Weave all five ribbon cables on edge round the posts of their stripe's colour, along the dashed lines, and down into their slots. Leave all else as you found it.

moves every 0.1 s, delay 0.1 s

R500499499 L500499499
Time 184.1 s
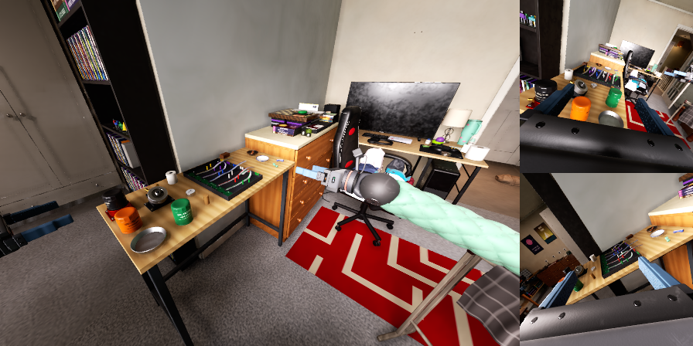C528 R540570384427507568567530568110e682598282 L374576336552507585586494449110e351660200

L503498506499500501500
L509497518497501503500
L516496532495501504500
L521496543494502505500
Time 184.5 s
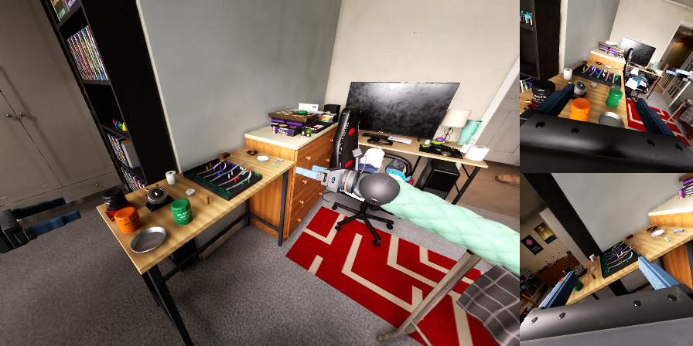C528 R540570384427507568567530568110e682598282 L377575341552511585585494448110e348657203

L523496547494502506500
R501498498 L524495549493502507500
L523495546493502507500
L521495542494502506500
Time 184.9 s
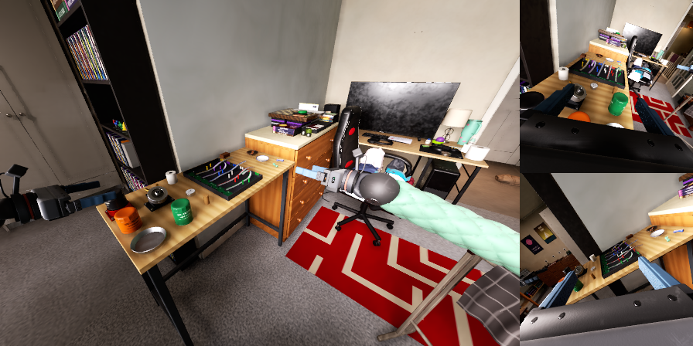C528 R540570384427507568567530568110e682598282 L386574361553523581584496446110e331641218

L520495538494502505500e476457544
L518496535495502505500e483463544
L516496534495501505500e498485551
L517496535495501505500e519513565
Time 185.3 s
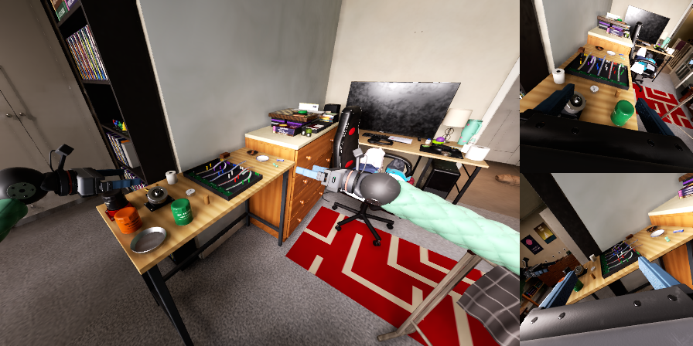C528 R540570384427507568567530568110e682598281 L394573377553534577583498444110e320623236

R500499499 L520495539494502505500e533525577
L522495543494503505500e530511575
L524495546493503506500e524495571
L524494547493502507500
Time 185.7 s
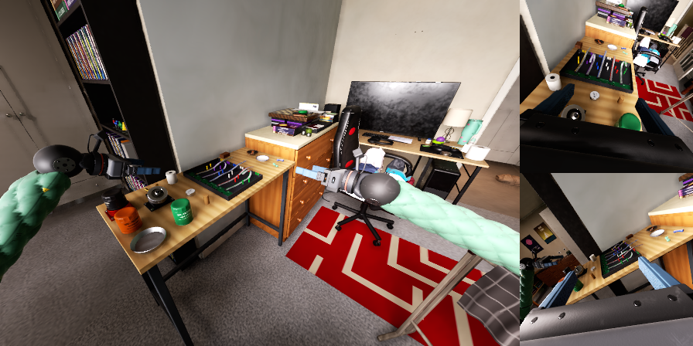C528 R540570384427507568567530568110e682598281 L402572394553544572581499441110e330628263

L525494548493502507500
R500498498 L524494549493502506500
L524495549493503506500
L524495549493503506500
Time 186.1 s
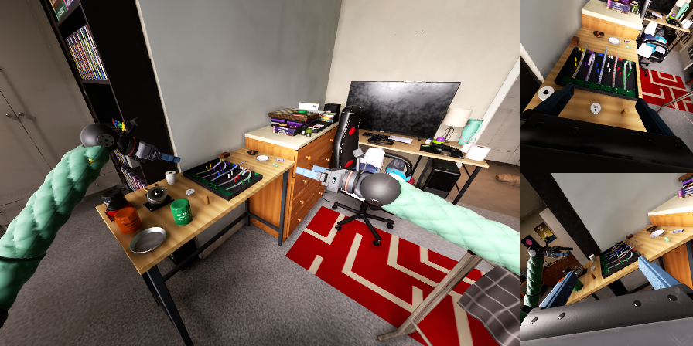C528 R540570383427507568567530568110e682598280 L412571414551556565579500438110e338621289

L523495549493503506500e534478556
L522495547493502506500e536478553
L523495546494502506500
L521495543494502505500
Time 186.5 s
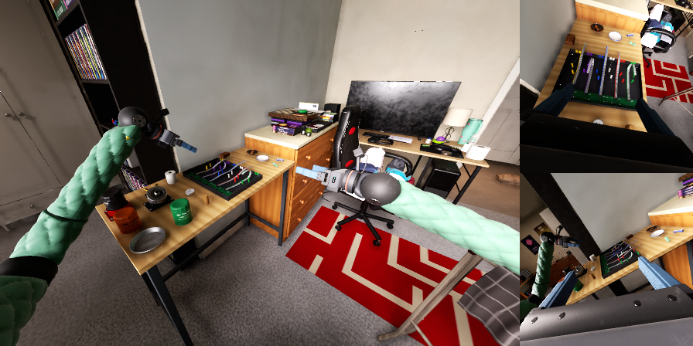C528 R540570383427507568567530568110e682598280 L422569434548567556576500435110e351611311

L515496533495502504500
L510497523497502503500
L503498511
hold
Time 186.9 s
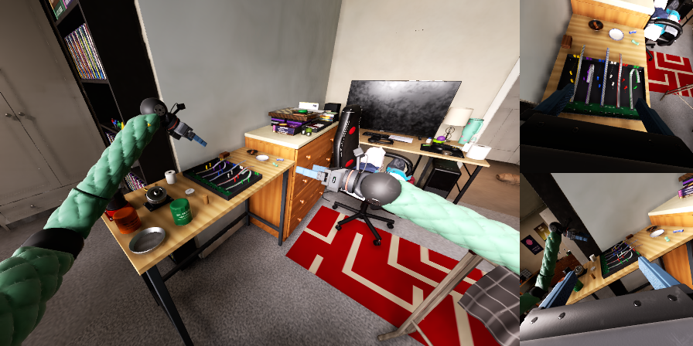C528 R539570383427507568567530568110e682598280 L428568447546573550574500432110e361601324

L499498499500499500500
hold
L500499499
hold
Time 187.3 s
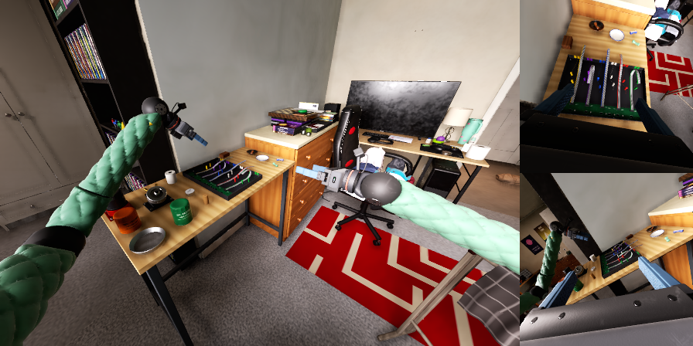C528 R540569383427507568567530568110e682598280 L428568448545573550574500433110e362600326

hold
L498498498
L497497497
R500499498
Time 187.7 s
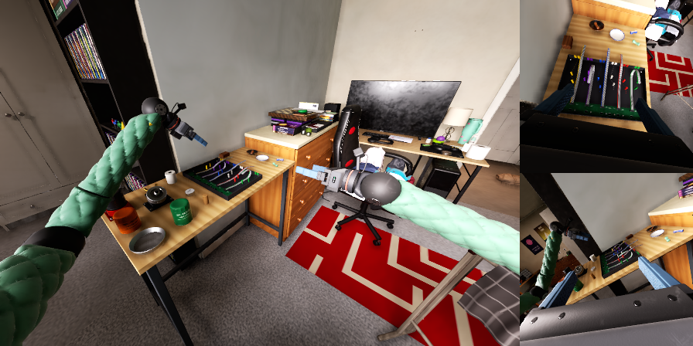C528 R539569383427507568567530568110e682598280 L428568447545573551574500433110e361600325

hold
hold
L499499499
R499498499
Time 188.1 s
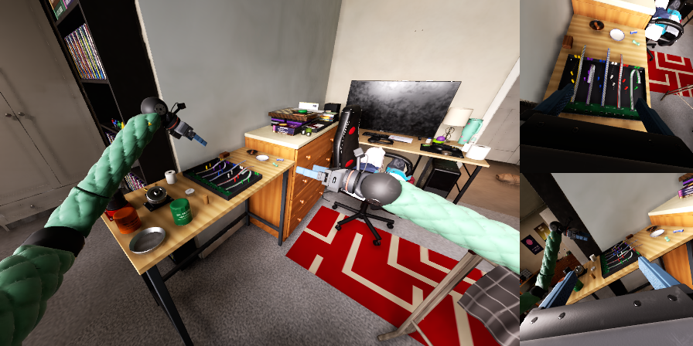C528 R540570383427507568567530568110e682597280 L427568447545573551574500433110e361600325

Le492488498
Le481475494
Le477469492
Le481471493
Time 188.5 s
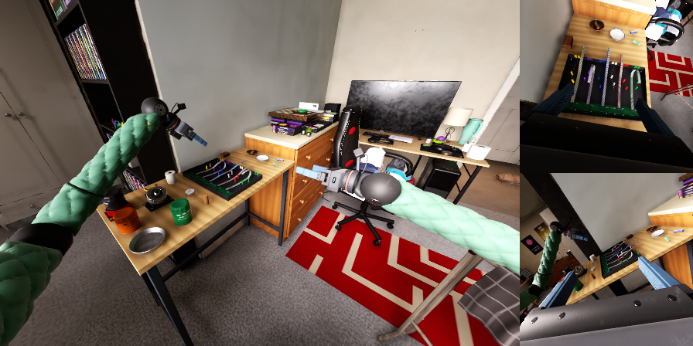C528 R540570383427507568567530568110e682598280 L428568447545573551574500433110e357596323

Le483469494
Le485470494
L498498498e486470494
L499498498e489469496
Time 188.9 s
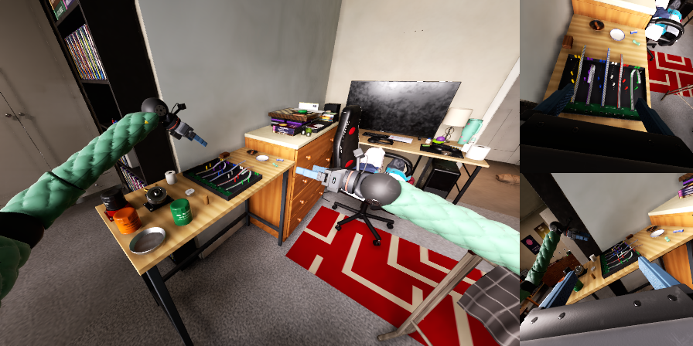C528 R540570383427507568567530568110e682598280 L428569447545573551574500433110e348583320

Le490470495
Le492468496
Le494468497
Le495468497
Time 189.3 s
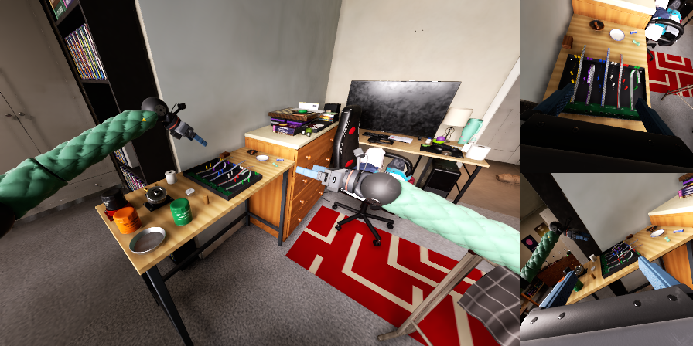C528 R540570383427507568567530568110e682598280 L428568447545573551574500433110e342569316

Re498504504 Le497470498
Le498471497
Le499470497
Le502470500
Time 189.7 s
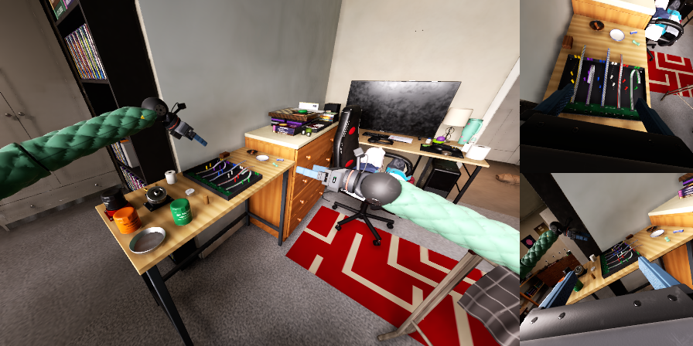C528 R540570383427507568567530568110e682598280 L428568447545573551574500433110e339556313

Le504471501
Le505471501
Le505472500
Le506475501
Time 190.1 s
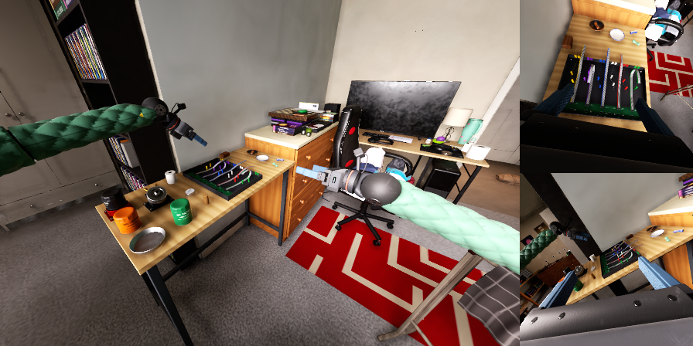C528 R540570383427507568567530568110e682598280 L428568447545573551574500433110e338542311

hold
hold
hold
L500509507498501497460
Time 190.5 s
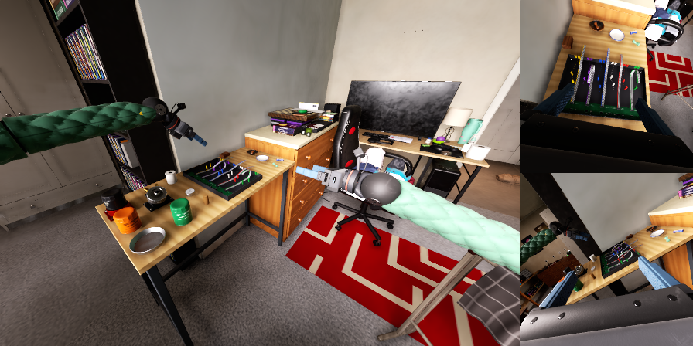C528 R540570383427507568567530568110e682598280 L427568447545573551574500433110e339535310

L502519516496502493460
L504530525493502490460
L504535530491502488500
L505539532491502488500
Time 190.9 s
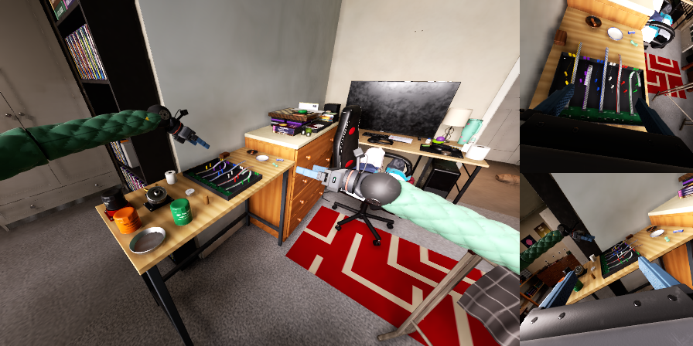C528 R540570383427507568567530568110e682598280 L429577455554572544572487432110e342542315

L504538532491502488500
L505537532491502488460
L505537532490503488460e550537538
L505536531490503489469e557533538
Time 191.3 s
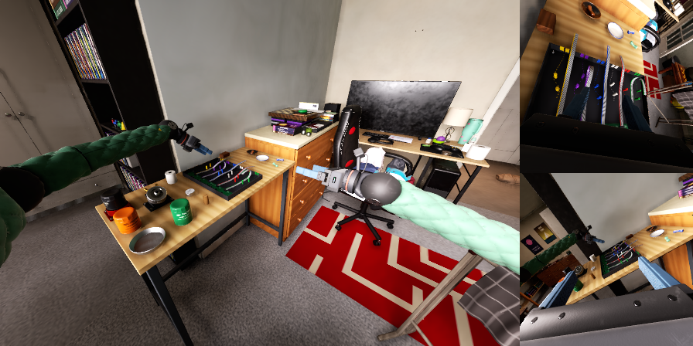C528 R540570383427507568567530568110e682598280 L431593469568567532565466433049e355557328

L504534529490503490500
L503527522493502493500
L503517514495501495500
L500507506
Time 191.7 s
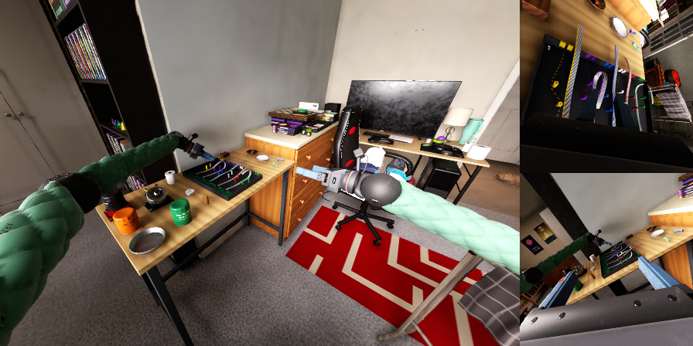C529 R540570383427507568567530568110e682598279 L433607480577561520557449435029e375568340

hold
hold
hold
R499499499
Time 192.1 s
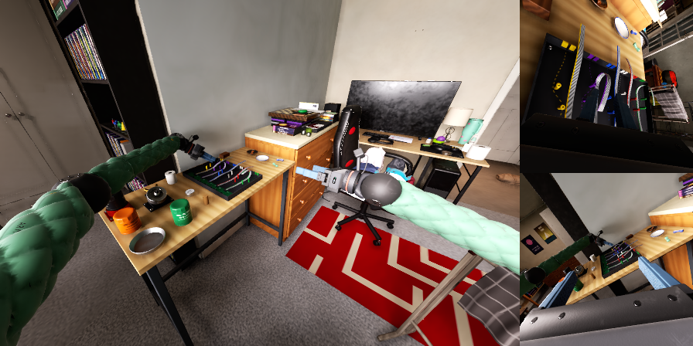C528 R540570383427507568567530568110e682598279 L433608481578560520556448436029e380570343

hold
L501499499499499499500
L505499500493498497500
R500499498 L511501501488496496500
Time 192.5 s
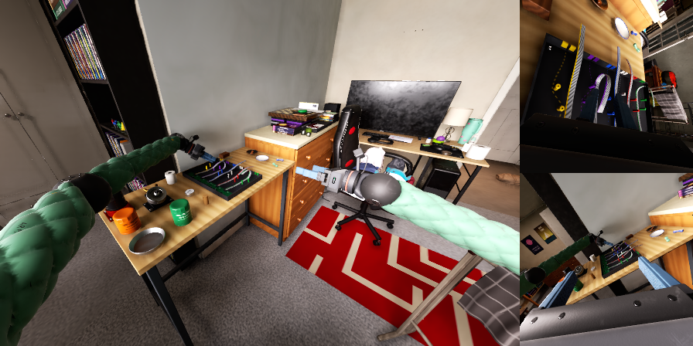C529 R539570383427507568567530568110e682598280 L433609481578560519557446437029e380570343

L516503504489497496500
L516506505493498498500
L515508503497499499500
L511508500
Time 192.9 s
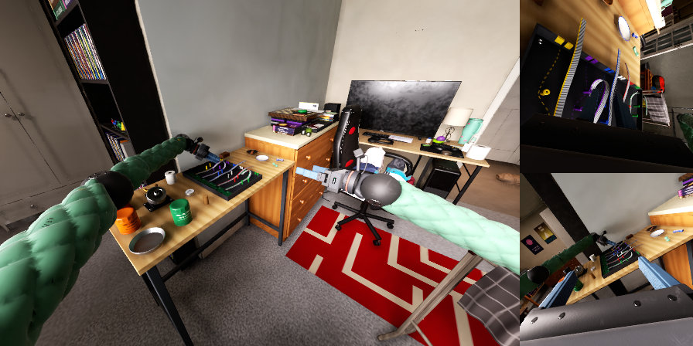C529 R539570383427507568567530568110e682598279 L439611484580558514556436448029e392570348

R498497498 L506504498
hold
L500498496
L499498496500500500489
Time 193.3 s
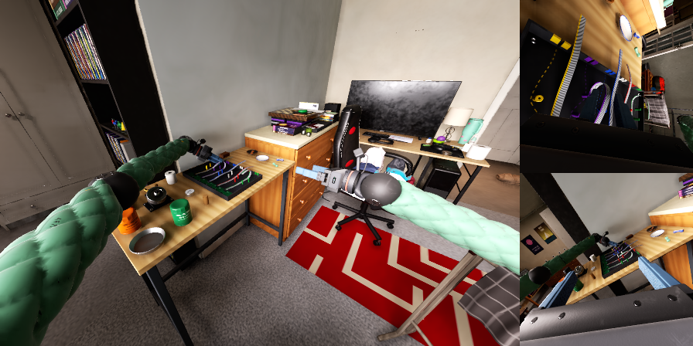C529 R539570382427507568567530568110e682598279 L442613485580558514556436448029e395572349

hold
L500498497
hold
L500498496
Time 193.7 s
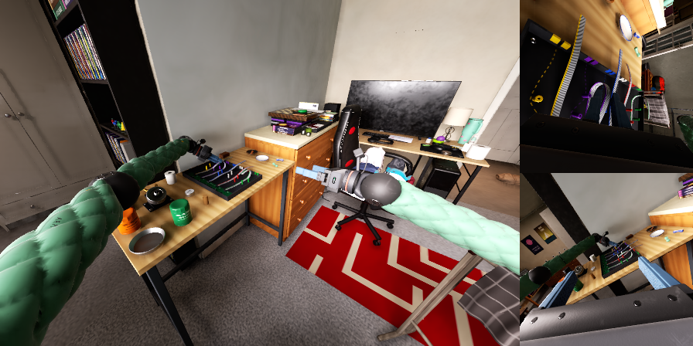C529 R539570383427507568567530568110e682598279 L442613485580558514556436448018e396572349

R500499498 L500498496501500500483
hold
hold
hold
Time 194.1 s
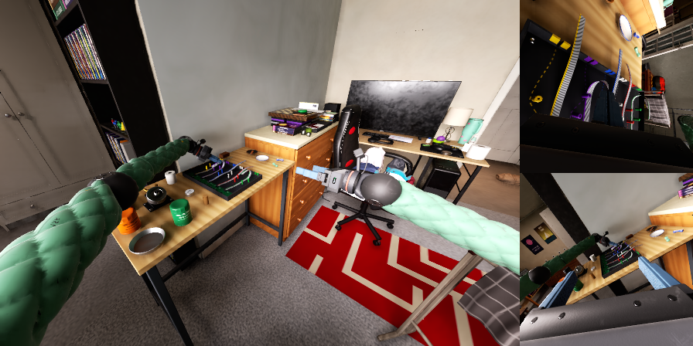C529 R539570382427507568567530568110e682598279 L442613485580558515556436447002e395572349

hold
hold
L501496496495495504509
L503494496489489508500
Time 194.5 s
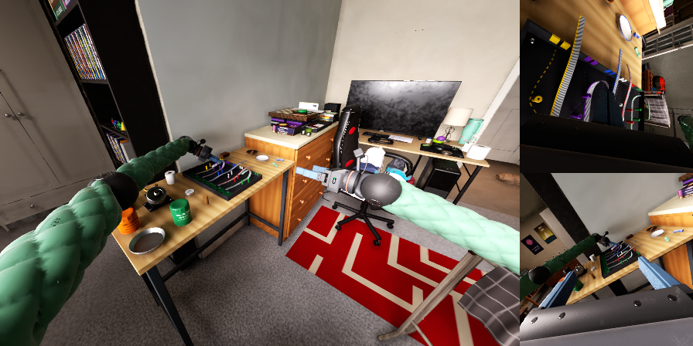C529 R539570382427507568567530568110e682598279 L442613485580559515557436448002e395572349

R499498498 L505490496485484511500
L506490496483481513509
L506489496482479514500
L507490497482478514500
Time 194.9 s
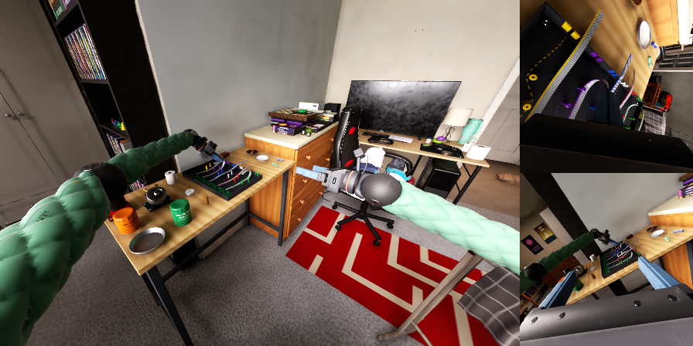C529 R539570382427507568567530568110e682598279 L444610484565574517576438478002e391564348

L507491498483477514500
L507491498485476513500
L507490498487474513500
L507490498489473512500
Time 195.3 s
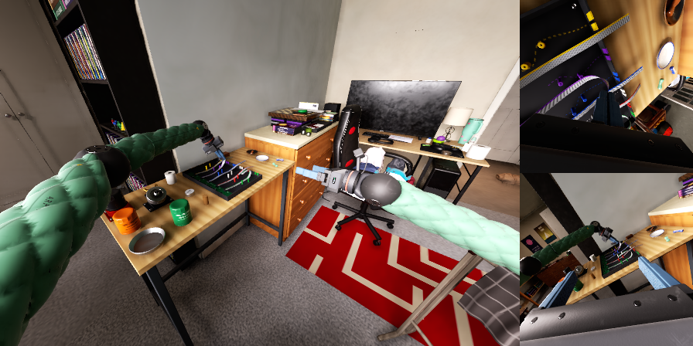C529 R539570383427507568567530568110e682598279 L447608484547587516586451513002e395552350

L508491499491472513500e538482509
L509492499492472513500e544484510
L510492500493472513500
L509492501494472513500
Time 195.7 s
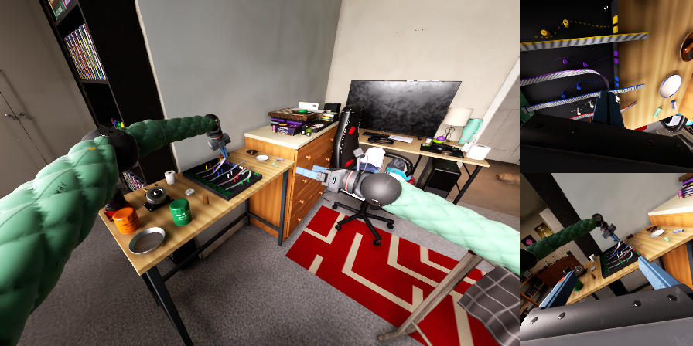C529 R539570382427507568567530568110e682598279 L451604484521596517578473556002e404541351

L509493501495471512500
L507493500496470511500
L506494499496470509500
L505494499497470506500
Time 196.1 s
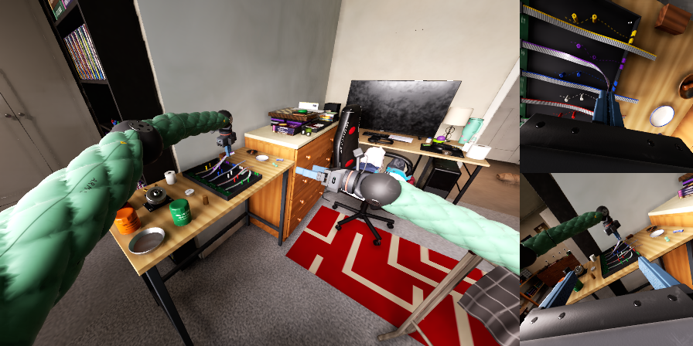C529 R539570382427507568567530568110e681598280 L454602485498599514551489585002e420537354

L504495499499469502500
L501496499501468499500
L499495499503468496500
R498498499 L499496499505470495500
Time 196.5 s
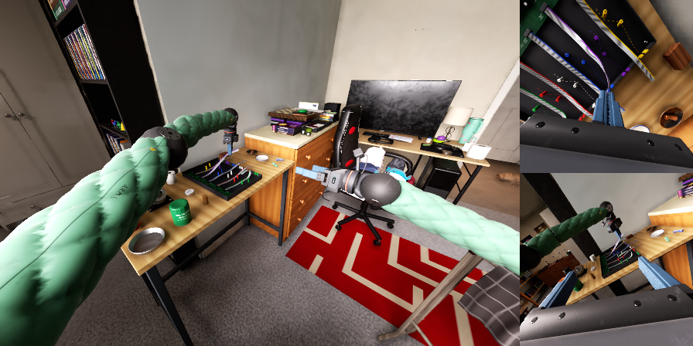C529 R539570382427507568567530568110e681598280 L456600487491599510509490599002e435542356

L498497499506470494500
L499497500506470493500
L499496501505470492500
R500499498 L500496502505471491500
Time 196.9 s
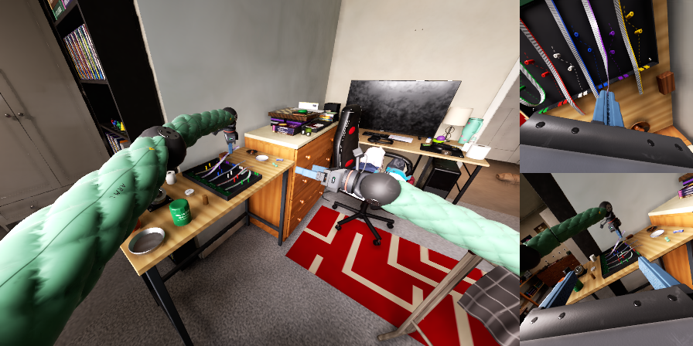C529 R539570383427507568567530568110e681598280 L456599489494599514471485594002e434541356

L500497504506471490500
L498498506507474488500
L497500508510481485500
L496502510513489483500
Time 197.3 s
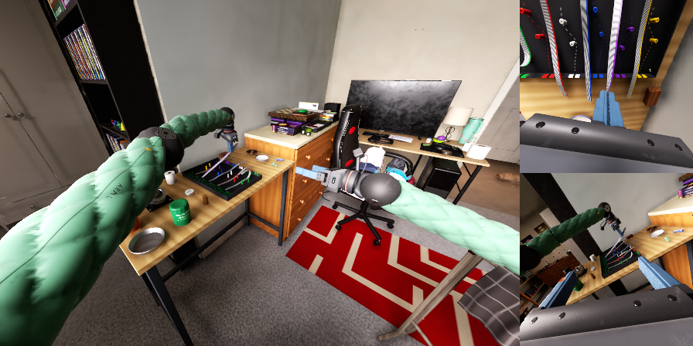C529 R539570382427507568567530568110e681598280 L456599494502597522431486571002e432542356

L496503511516494480500
R499499499 L497506512518497477500
L494507516519497476500e461524495
L489508521519493479500e474529497
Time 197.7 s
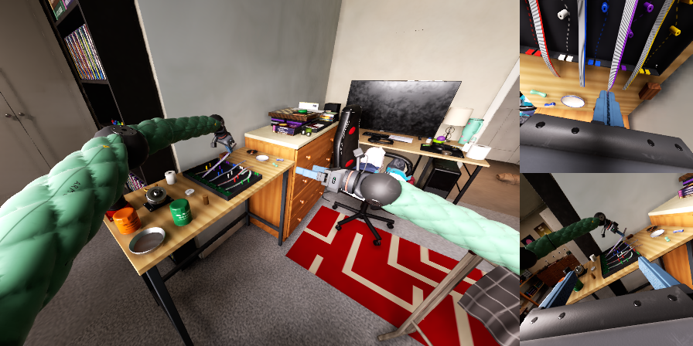C528 R539570383427507568567530568110e682598280 L455602499526586544422492561002e410540353

L482507524517488485500
R500498498 L474506525514484493500
R500498498 L471502522510486503500
L473500518508492512500
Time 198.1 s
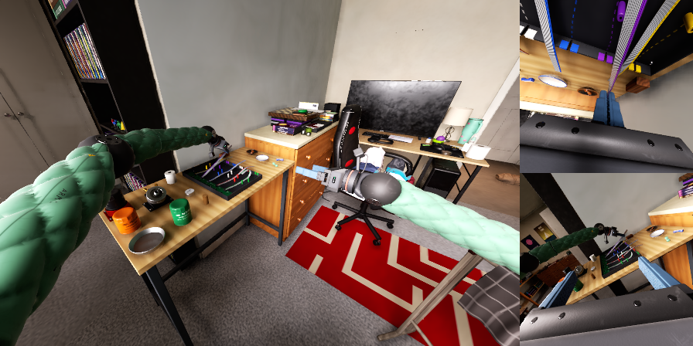C529 R539570383427507568567530568110e682598280 L446606509529570565411494546002e400545350

L480498513506497514500
L490497506504499509500
hold
hold
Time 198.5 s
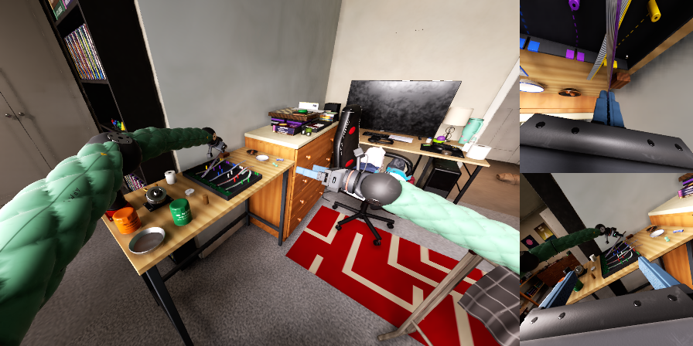C529 R539570383427507568567530568110e682597279 L439607514516568571411479540002e405544352

R498498498 L500497499
L496500500499500498500
R499499499 L486505503497499495500
L479510505496500491500
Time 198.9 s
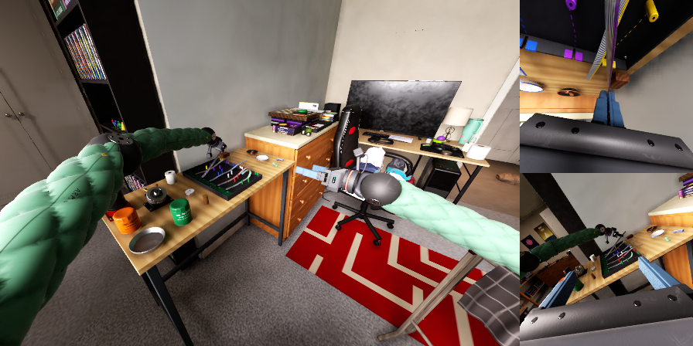C528 R539570383427507568567530568110e682598280 L438607514517569570410481540002e405545352

L480514505497502488500
L484515502499504486500
L492513498504507486500
R500498498 L500509495509509487500
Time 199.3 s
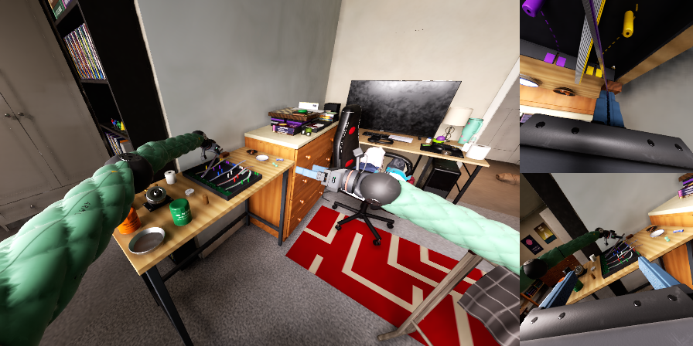C529 R539570383427507568567530568110e682598280 L431613517531568567410498544002e408559353

L506504492510511487500
L514500489506513488500
L527499483499514489500
L540500477495514491500
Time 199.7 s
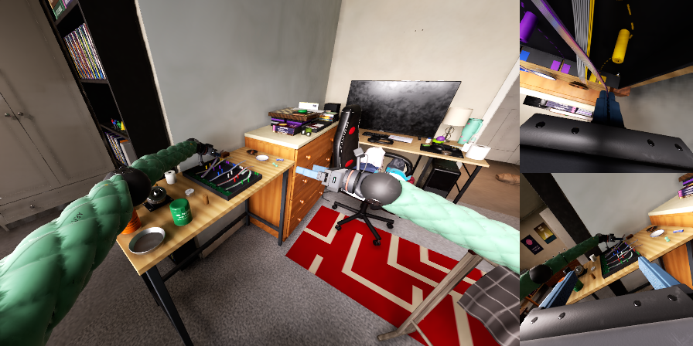C528 R540570383427507568567530568110e682597280 L434616516552554566419508557002e404570352

L542498473495514495500
L534498472498515499500
L524496472501517502500
L514494473503518502500
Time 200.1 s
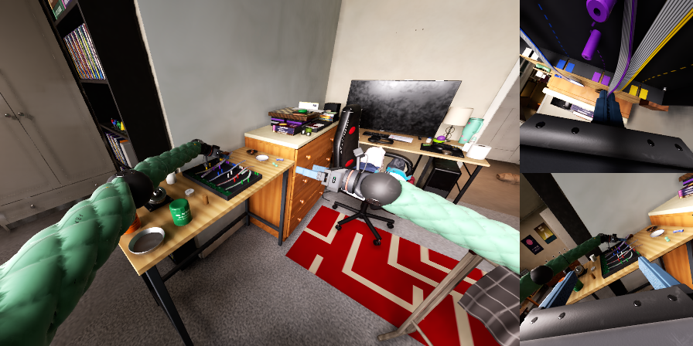C529 R539570382427507568567530568110e682597280 L449616507567554552432516572002e405572352

R499499499 L508486472500517498500
L506480469495516492500
L505475468492515489500
L504477466492514488500
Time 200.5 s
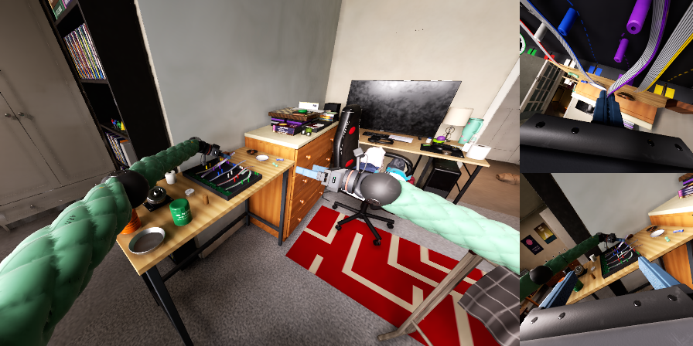C529 R539570383427507568567530568110e682598280 L453611497579550534451521585002e402571351

L505483465493515489500
R499498498 L504492463495517491500
L507501462498519494500
L508509463500518497500
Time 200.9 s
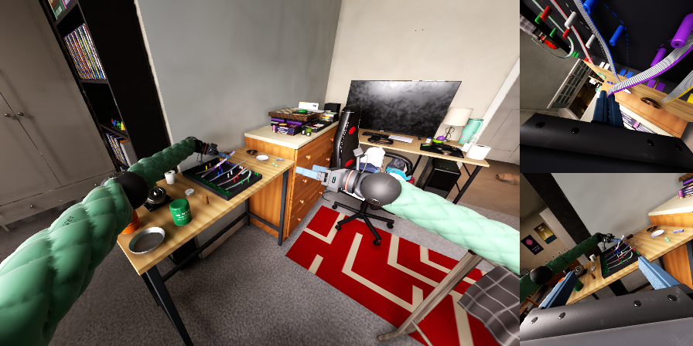C529 R539570383427507568567530568110e682598280 L455606485591541511474533591002e402572351

L513516472500512502500
L516520483499505506500
L512516497499495509500
L507509507500488510500
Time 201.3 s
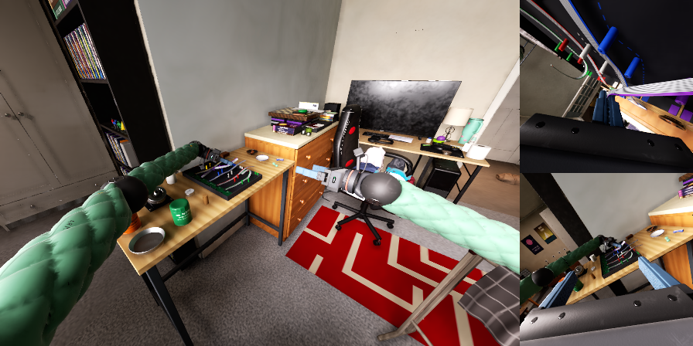C529 R539570382427507568567530568110e682597280 L461613477590544499484533593002e401576350

L501503512501484510500
L500502515502483509500
L497500520505482507500
L494499524507482505500
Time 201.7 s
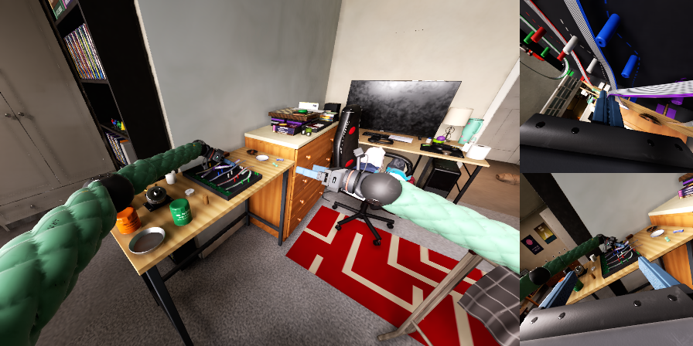C529 R539570382427507568567530568110e682597280 L462616483581556519460528587002e392573348

R499499499 L490499526509482502500
L488499527510482502500
L486499526508483505500
L486499525506483508500
